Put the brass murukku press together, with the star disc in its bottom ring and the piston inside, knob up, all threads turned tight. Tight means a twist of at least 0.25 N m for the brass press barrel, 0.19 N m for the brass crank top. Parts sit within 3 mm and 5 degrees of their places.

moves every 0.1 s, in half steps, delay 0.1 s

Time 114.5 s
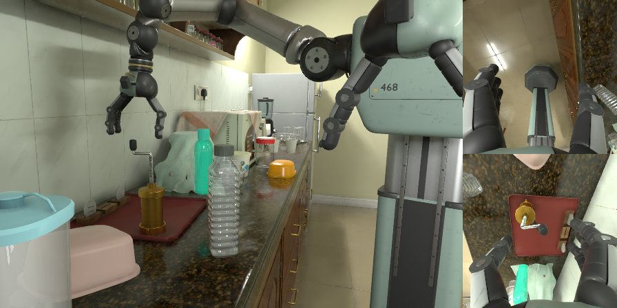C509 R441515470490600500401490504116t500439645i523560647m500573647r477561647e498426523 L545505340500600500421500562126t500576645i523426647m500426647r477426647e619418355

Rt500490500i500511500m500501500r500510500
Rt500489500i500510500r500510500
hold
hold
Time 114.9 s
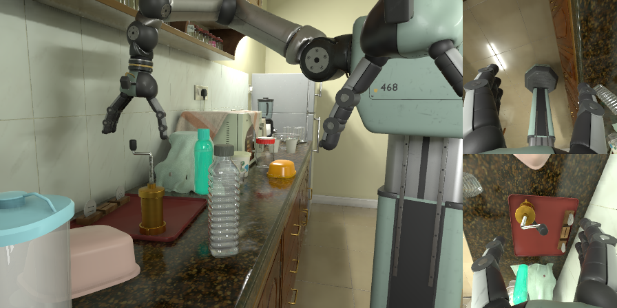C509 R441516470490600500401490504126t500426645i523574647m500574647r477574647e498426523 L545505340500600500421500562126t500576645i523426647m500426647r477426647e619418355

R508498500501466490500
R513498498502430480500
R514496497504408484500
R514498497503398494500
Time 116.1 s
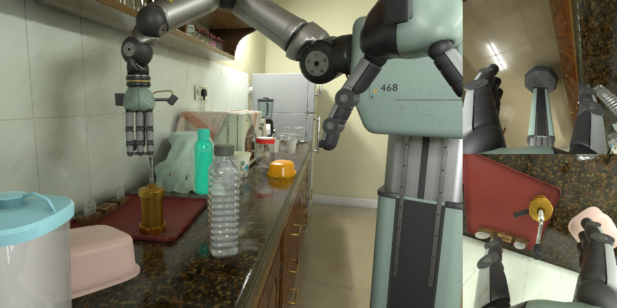C509 R444528470501600500542500409126t500425645i523574647m500574647r477574647e499416510 L545505339500600500421500562126t500576645i523426647m500426647r477426647e619418355

R504536501499394501500
R503532500500394500500
R501522501500394500500e492500473
R503512500499396501500e495502485
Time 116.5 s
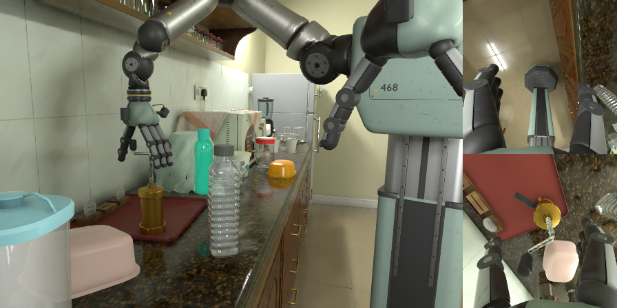C509 R444535470501600500595499468126t500425645i523574647m500574647r477574647e498416504 L545505340500600500421500562126t500576645i523426647m500426647r477426647e619418355

R504504501499396501500e496504493
R504500501500396500500e496506499
R504498501500396500500e496502493
R504498501500394500500e497502494
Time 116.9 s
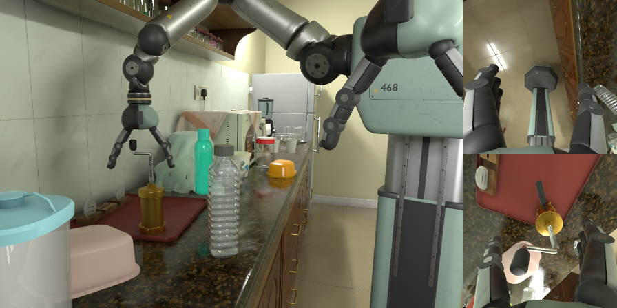C509 R444536470500600500594500535126t500425645i523574647m500574647r477574647e498416504 L545505340500600500421500562126t500576645i523426647m500426647r477426647e619418355

R503496500500394500500e496504499
R501496501500396500500e497502494
R499498504500394500500e497502494
R497500506500396500500e496504490
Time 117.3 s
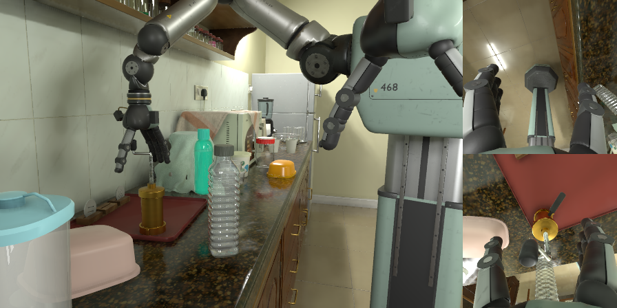C509 R444536470500600500530500595126t500425645i523574647m500574647r477574647e497416504 L545505339500600500421500562126t500576645i523426647m500426647r477426647e619418355

R494510506499404499500e490512493
R493522507500418500500e486516486
R496534504499450501500e484520485
R500534503
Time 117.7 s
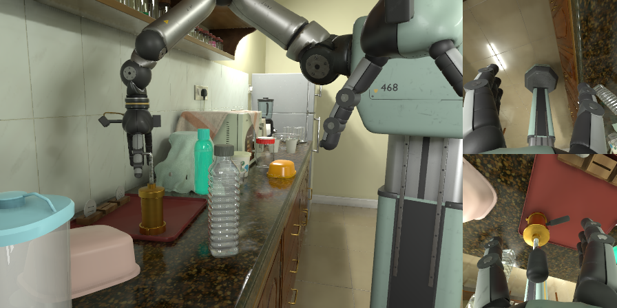C509 R442540471500600500474500597126t500425645i523574647m500574647r477574647e496417503 L545505340500600500421500562126t500576645i523426647m500426647r477426647e619418355

R503528503500498500500
R503516500
R506510500
R506510503500508500500
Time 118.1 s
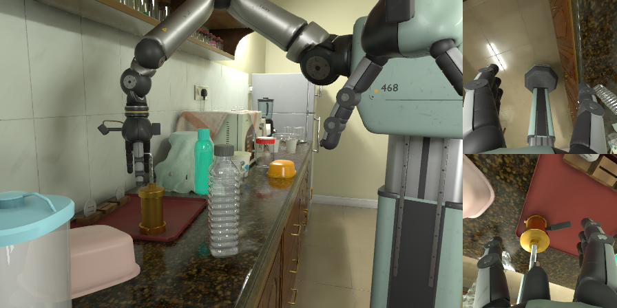C509 R442544471500600500472500596126t500425645i523574647m500574647r477574647e494420501 L545505340500600500421500562126t500576645i523426647m500426647r477426647e619418355

R509510511501536499500
R513510521501570499500
R519510526501594499500
R525510526500606500500
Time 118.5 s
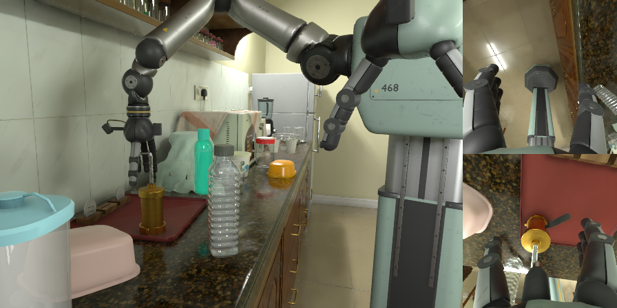C509 R443544473500600500506500600126t500425645i523574647m500574647r477574647e494421505 L545505339500600500421500562126t500576645i523426647m500426647r477426647e619418355

R530510521500610500500
R534510516501608499500
R536510509501608499500
R537510502501610499500
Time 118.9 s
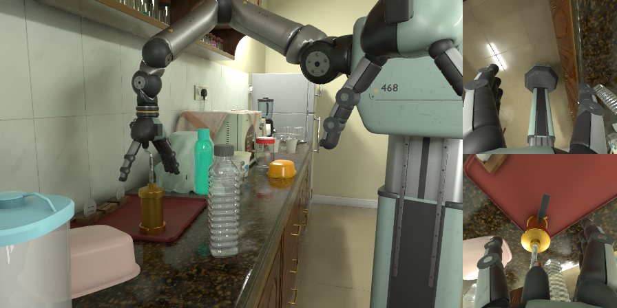C509 R449544478500600499583501555126t500425645i523574647m500574647r477574647e496428520 L545505340500600500421500562126t500576645i523426647m500426647r477426647e619418355

R535510495501608499500
R535510489501608499500
R531510482501608499500
R526510478504606498500e486532503
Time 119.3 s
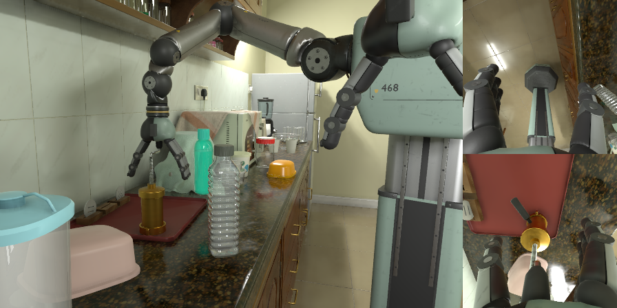C509 R455544476500600499597500478126t500425645i523574647m500574647r477574647e496434528 L545505340500600500421500562126t500576645i523426647m500426647r477426647e619418355

R521510475504608498500e483530495
R515510473501608499500e483528492
R508510472501608499500e483520483
R502512474503608497500e480522478
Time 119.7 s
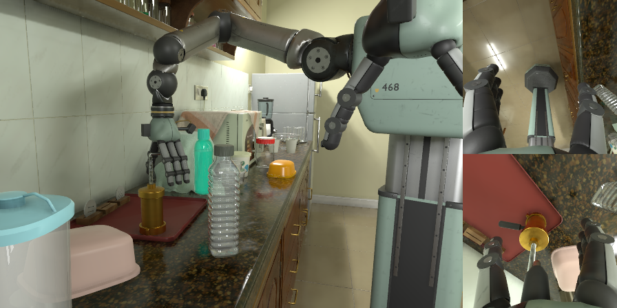C509 R458544470499600499551500414126t500425645i523574647m500574647r477574647e494439527 L545505339500600500421500562126t500576645i523426647m500426647r477426647e619418355

R495512473500608497500e480522475
R491510475500610497500
R485510481501608499500
R480510483501610499500
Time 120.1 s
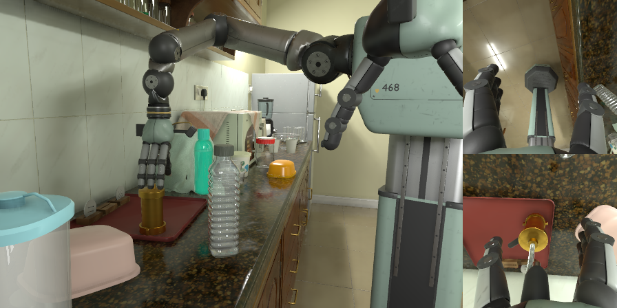C509 R456544464499600500472500404126t500425645i523574647m500574647r477574647e490442523 L545505339500600500421500562126t500576645i523426647m500426647r477426647e619418355

R479510488500608497500
R476510493499610499500
R476510499500608500500
R475510503501608499500
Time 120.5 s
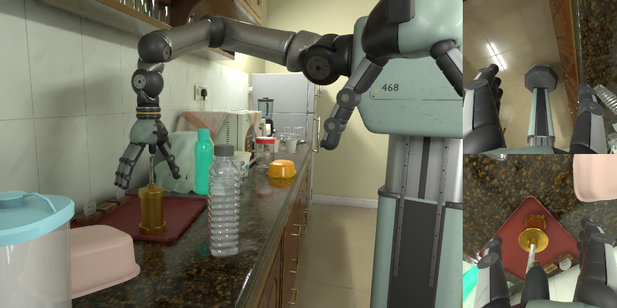C509 R450544461500600499411499454126t500425645i523574647m500574647r477574647e488444519 L545505340500600500421500562126t500576645i523426647m500426647r477426647e619418355

R478510509501600499500
R480510512501588499500
R490510510501554499500
hold
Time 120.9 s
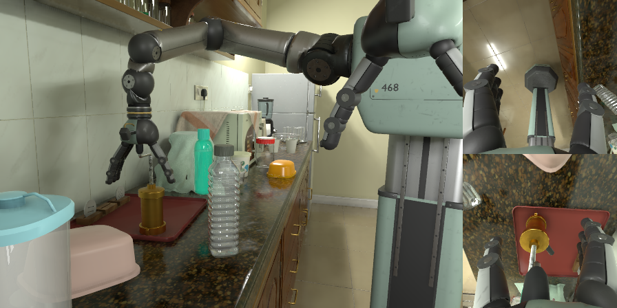C509 R445544463500600499400500510126t500425645i523574647m500574647r477574647e487446518 L545505340500600500421500562126t500576645i523426647m500426647r477426647e619418355

R504510504503504500500
hold
hold
R506486506
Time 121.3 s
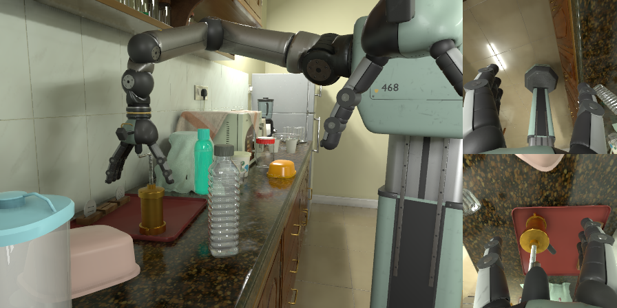C509 R445544463500600499401500513126t500425645i523574647m500574647r477574647e487446518 L545505340500600500421500562126t500576645i523426647m500426647r477426647e619418355

R506466506501494499500
R507458504500462500500e508468497
R516460507501428501500e511460497
R519474507501404501500e508468494
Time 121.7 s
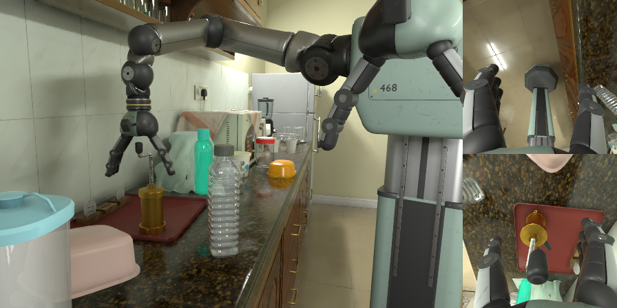C509 R446538463500600499400500493126t500425645i523574647m500574647r477574647e488443520 L545505340500600500421500562126t500576645i523426647m500426647r477426647e619418355

R514490505500394500500e506476494
R507498504500390500500
R503500503500388500500
R501498501500390500500
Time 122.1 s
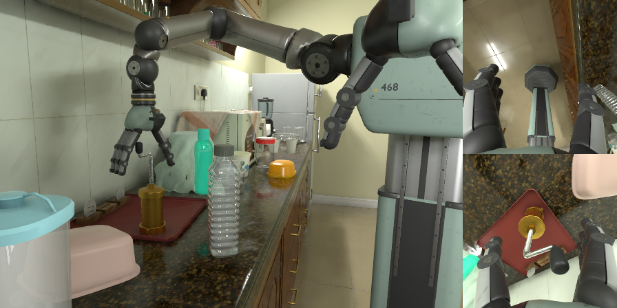C509 R448536464500600500436500423126t500425645i523574647m500574647r477574647e491438520 L545505340500600500421500562126t500576645i523426647m500426647r477426647e619418355

R503496500500388500500
R504496501500390500500e501484484
R504496501500390500500
R504498501500388500500
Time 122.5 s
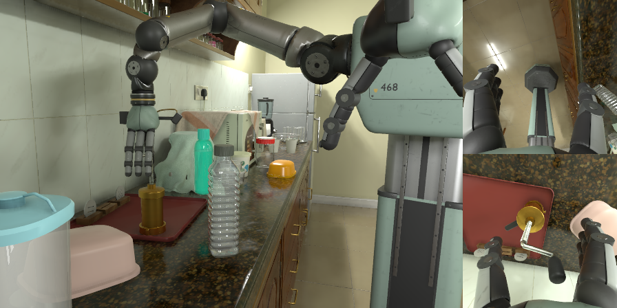C509 R448536464500600500526500403126t500425645i523574647m500574647r477574647e492432517 L545505339500600500421500562126t500576645i523426647m500426647r477426647e619418355

R501498501500390500500
R501498501500390500500
R504498501500388500500
R504498501500390500500
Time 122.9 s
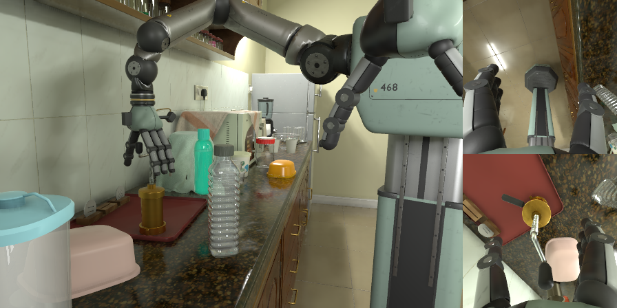C509 R448536464500600500589500454126t500425645i523574647m500574647r477574647e493426513 L545505339500600500421500562126t500576645i523426647m500426647r477426647e619418355

R503496500499386499500
R503498500499390499500
R504498501500390500500e509472464
R504498501499388501500
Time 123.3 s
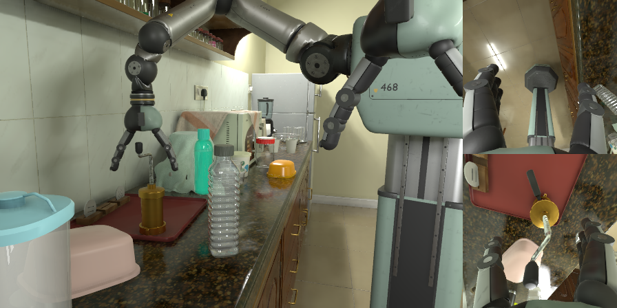C509 R448536464501600500593499538126t500425645i523574647m500574647r477574647e496420507 L545505340500600500421500562126t500576645i523426647m500426647r477426647e619418355

R503496500499388501500
R503496500500386500500e504486473
R503498500500390500500e498498487
R501498501499388499500e496506499
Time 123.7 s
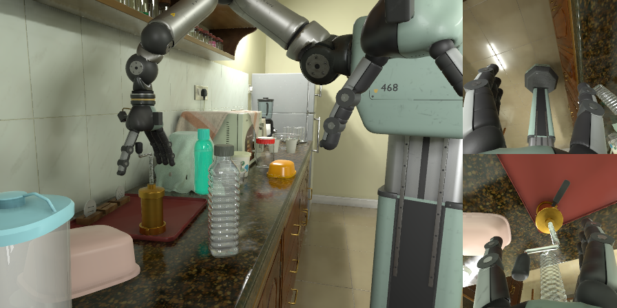C509 R448536464500600500532500595126t500425645i523574647m500574647r477574647e497416503 L545505339500600500421500562126t500576645i523426647m500426647r477426647e619418355

R503498503499390499500e496504499
R501498499500390500500e497502494
R503500494499390501500e494506494
R503510491500398500500e491508486
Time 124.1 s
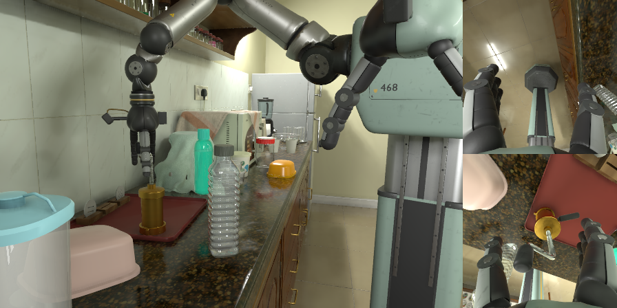C509 R447536464500600500461500592126t500425645i523574647m500574647r477574647e497416503 L545505340500600500421500562126t500576645i523426647m500426647r477426647e619418355

R503524491500412500500e489508471
R501532496500450500500e487512473
R501534499500482500500
R503528500
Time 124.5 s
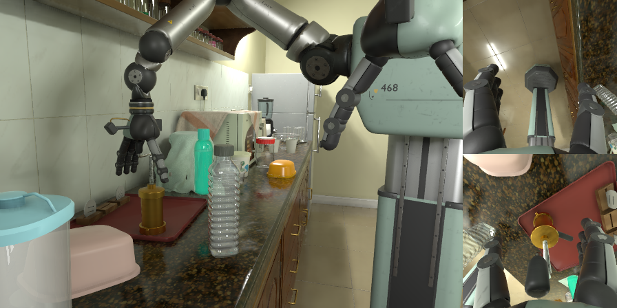C509 R447543462501600500420500560126t500425645i523574647m500574647r477574647e494419499 L545505339500600500421500562126t500576645i523426647m500426647r477426647e619418355

R504518501
R506512503
R503512503500506500500
R495512509500538500500
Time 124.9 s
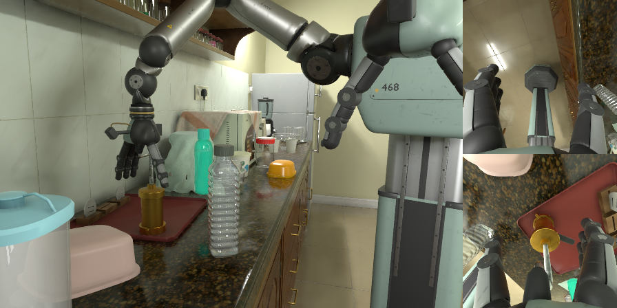C509 R447544462500600499421500561126t500425645i523574647m500574647r477574647e493420499 L546505340500600500421500562126t500576645i523426647m500426647r477426647e619418355

R488510513501574499500
R485510522501598499500
R486512526501610499500
R492512531501614499500
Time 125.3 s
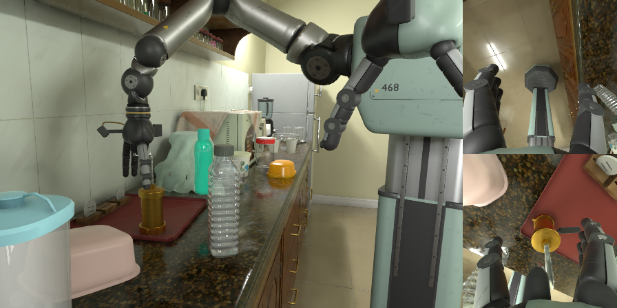C509 R444544464499600499464500593126t500425645i523574647m500574647r477574647e492423503 L545505339500600500421500562126t500576645i523426647m500426647r477426647e619418355

R498510534501616499500
R505512535501614499500
R511512532500612500500
R519512529500612500500
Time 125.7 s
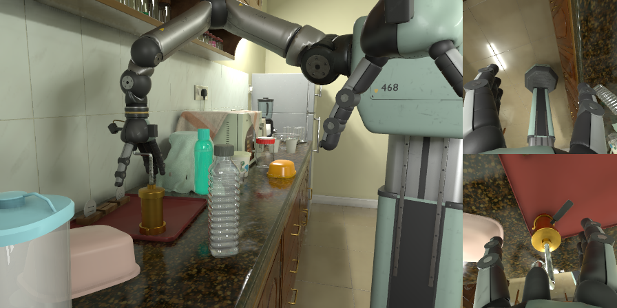C509 R442544472500600500556500583126t500425645i523574647m500574647r477574647e491432515 L545505340500600500421500562126t500576645i523426647m500426647r477426647e619418355

R526512528501614499500
R529512522501612499500
R531512516501614501500
R536512509501612501500e505532532
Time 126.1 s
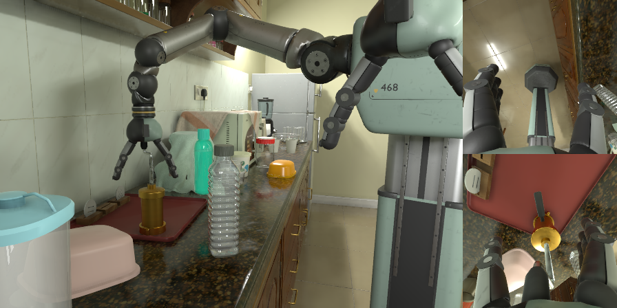C509 R446544477500600499599500512126t500425645i523574647m500574647r477574647e493439526 L545505340500600500421500562126t500576645i523426647m500426647r477426647e619418355

R537512505503612500500
R535512498503612500500
R532512489503612500500
R529512487501612499500e494518500
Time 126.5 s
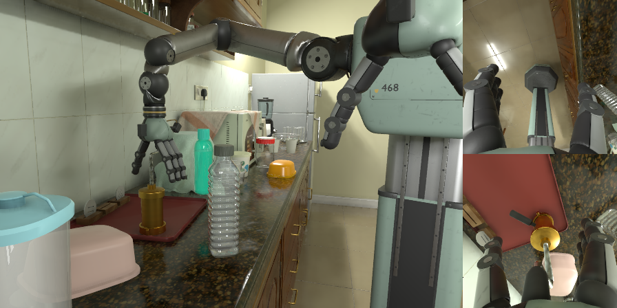C509 R453544476500600499576500435126t500425645i523574647m500574647r477574647e494445532 L545505340500600500421500562126t500576645i523426647m500426647r477426647e619418355

R525512482501610499500e493508493
R522514480504608498500e490496482
R518514476503610497500e487504479
R511512474503610497500e484514479
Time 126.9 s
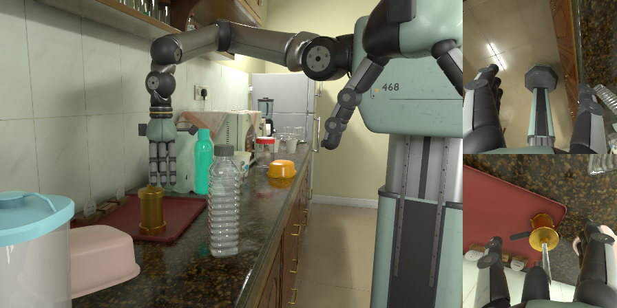C509 R457544471499600499503499400126t500425645i523574647m500574647r477574647e493445530 L546505339500600500421500562126t500576645i523426647m500426647r477426647e619418355

R504512476501610499500e484510476
R497512477501614499500e485488466
R491512478501614499500e485484464
R488512480500612497500e485494466
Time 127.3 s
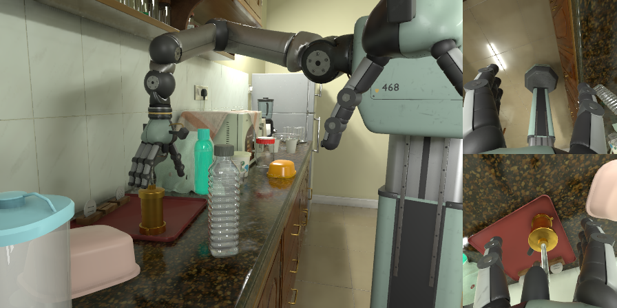C509 R456544465499600500428499431126t500425645i523574647m500574647r477574647e491444525 L545505339500600500421500562126t500576645i523426647m500426647r477426647e619418355

R484512485500610497500e485502469
R481512488500608497500
R483512495501594499500
R490510499501562499500
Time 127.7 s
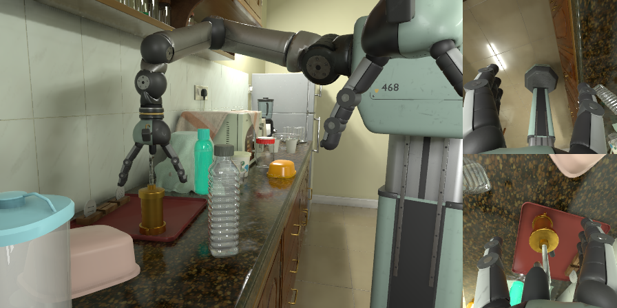C509 R452545462500600499400500500126t500425645i523574647m500574647r477574647e488445521 L545505340500600500421500562126t500576645i523426647m500426647r477426647e619418355

R499510501501526499500
hold
hold
R504488504
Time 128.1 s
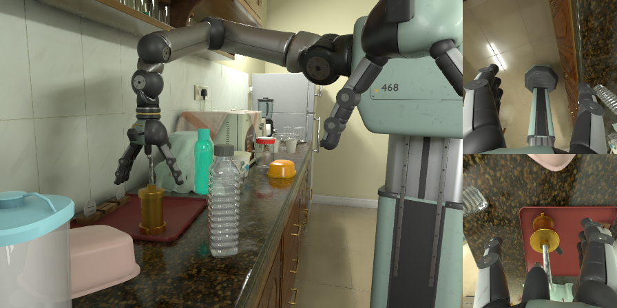C509 R451545462500600499401500511126t500425645i523574647m500574647r477574647e488445521 L545505340500600500421500562126t500576645i523426647m500426647r477426647e619418355

R503466506503496500500
R503456506503466500500
R504460507500434500500e510458490
R503476508500412500500e511456488
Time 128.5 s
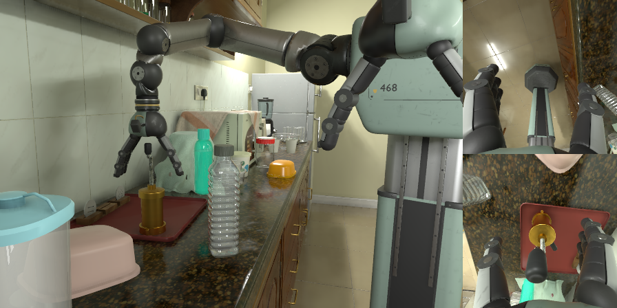C509 R451538462500600500400500493126t500425645i523574647m500574647r477574647e489443521 L545505340500600500421500562126t500576645i523426647m500426647r477426647e619418355

R500488508500400500500e507466484
R500498506500396500500e504474484
R500498503500394500500
R503498503500396500500e501484487
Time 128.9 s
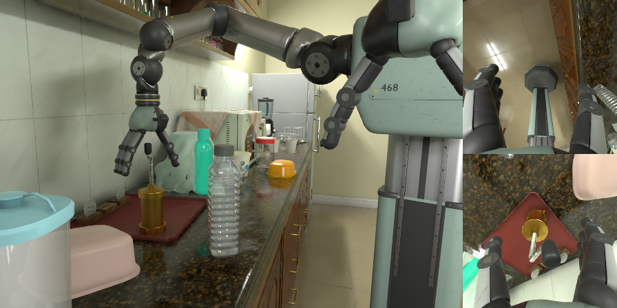C509 R450537464500600500440500420126t500425645i523574647m500574647r477574647e492434519 L545505340500600500421500562126t500576645i523426647m500426647r477426647e619418355

R504498501500396500500
R504498501500398500500
R504498501500396500500
R503498500500394500500
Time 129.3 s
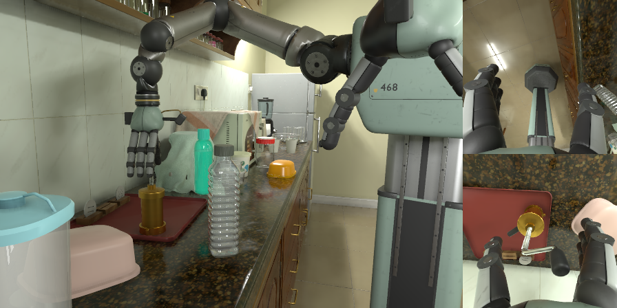C509 R451537464500600500515500401126t500425645i523574647m500574647r477574647e493430517 L545505340500600500421500562126t500576645i523426647m500426647r477426647e619418355

R503498500500396500500
R503498500499394499500
R504498501499396499500
R504496498499394501500
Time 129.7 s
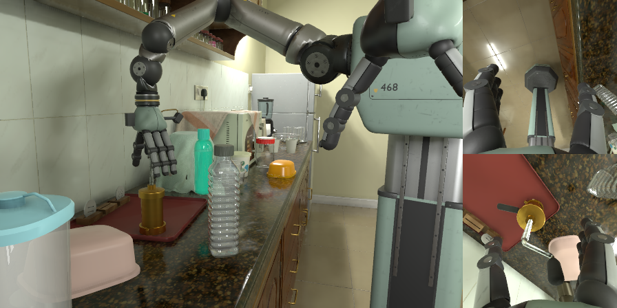C509 R451537464501600500581499442126t500425645i523574647m500574647r477574647e494424513 L545505339500600500421500562126t500576645i523426647m500426647r477426647e619418355

R506498494499396501500
R504510493500404500500
R504524493500422500500
R504532496500454500500
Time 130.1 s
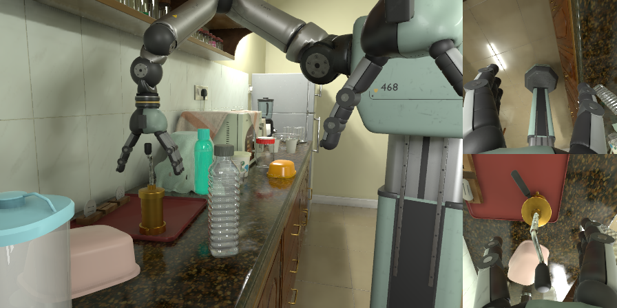C509 R451540462501600500600499509126t500425645i523574647m500574647r477574647e495421507 L545505339500600500421500562126t500576645i523426647m500426647r477426647e619418355

R503534500
R501528501499498501500
R503518500
R506512503
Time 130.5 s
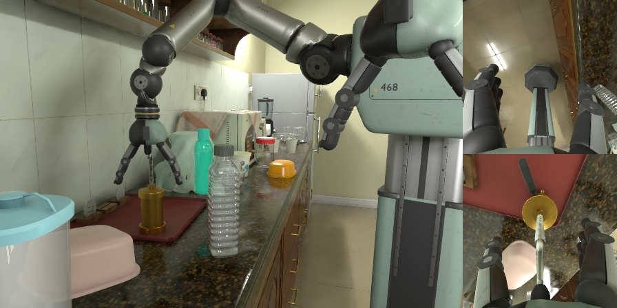C509 R451545462500600499599500517126t500425645i523574647m500574647r477574647e493423506 L545505340500600500421500562126t500576645i523426647m500426647r477426647e619418355

R503510503501508499500e494506486
R493510504501540499500
R483510506503574500500
R479510510503598500500
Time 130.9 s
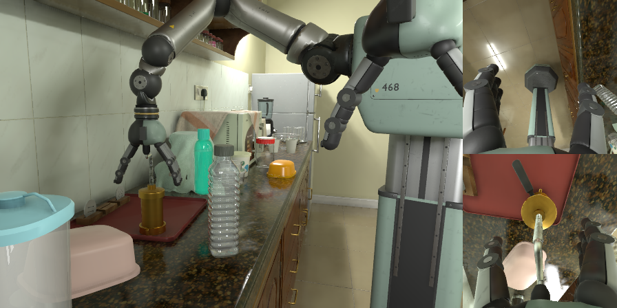C509 R449545462500600499599500488126t500425645i523574647m500574647r477574647e492426507 L545505339500600500421500562126t500576645i523426647m500426647r477426647e619418355

R478510515501610499500
R481510520501616499500
R485512524501616499500
R491518530501614499500
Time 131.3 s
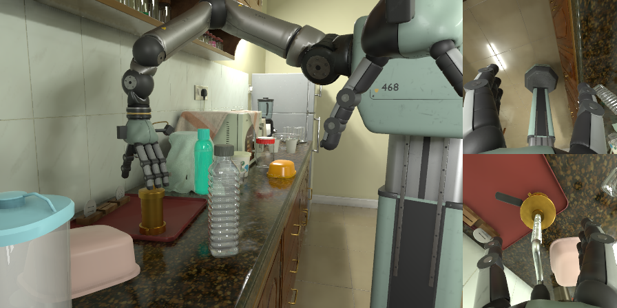C509 R444545464500600499567499426126t500425645i523574647m500574647r477574647e490431511 L545505340500600500421500562126t500576645i523426647m500426647r477426647e619418355

R496526533503614497500
R504532531503600497500
R509536528503580497500
R512538525501562496500
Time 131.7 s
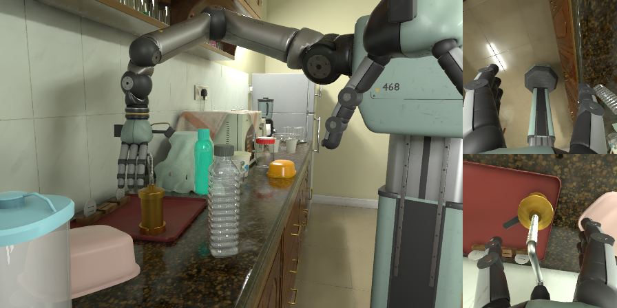C509 R442545469499600499490499401126t500425645i523574647m500574647r477574647e489440519 L546505340500600500421500562126t500576645i523426647m500426647r477426647e619418355

R515538522503552497500
R517538519503546497500
R519538518501544496500e499520510
R520538519503544497500e500514508
